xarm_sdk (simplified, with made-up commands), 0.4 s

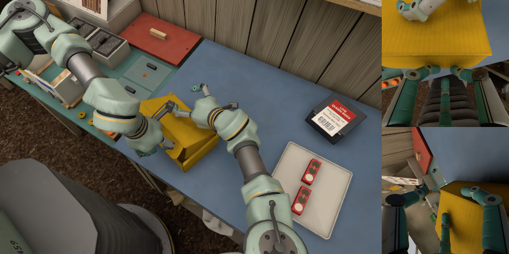R 604 8 899, 18 83 -52, -80 -19 -57, 72, tips 0 -44 147, 38 22 147, -38 22 146. L 434 -27 922, 20 -3 -98, 36 -93 10, 23, tips 0 19 146, 17 -10 147, -17 -10 146. Base. Camera 313 -292 1524, 32 34 -88, 65 -76 -5
right.set_servo_cartesian([603.6, 7.8, 899.2, -132.3, 39.0, -41.7])
right.set_gripper_position(429)
right.move_thumb(0.0, -44.3, 146.6)
right.move_index(37.9, 22.0, 146.7)
right.move_middle(-37.8, 21.7, 146.3)
left.set_servo_cartesian([434.0, -27.5, 922.2, 174.1, -10.2, 22.3])
left.set_gripper_position(140)
left.move_thumb(0.0, 19.2, 146.3)
left.move_index(17.5, -10.0, 146.8)
left.move_middle(-17.0, -10.1, 146.3)
base.move(0.0, 0.0, 0.0)

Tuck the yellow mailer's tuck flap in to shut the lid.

right.set_servo_cartesian([603.6, 7.7, 899.1, -132.3, 39.1, -41.8])
right.set_gripper_position(430)
right.move_thumb(0.0, -44.5, 146.2)
right.move_index(38.0, 23.0, 146.7)
right.move_middle(-38.2, 21.7, 146.3)
left.set_servo_cartesian([448.6, -29.5, 905.9, 168.2, -19.4, 24.4])
left.set_gripper_position(146)
left.move_thumb(0.0, 20.7, 146.9)
left.move_index(18.2, -9.7, 146.6)
left.move_middle(-16.9, -9.9, 147.2)
